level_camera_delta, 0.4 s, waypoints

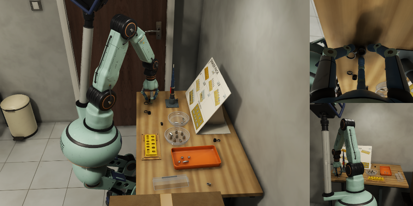R -23 968 1461, 0 100 0, 93 0 -36, 35, tips 0 -26 147, 22 13 147, -22 13 146. Base. Camera 987, 0 56 83, 100 0 0

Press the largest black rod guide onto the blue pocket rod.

R500503501500500500491t500505500i495497500m503498500 B500500500
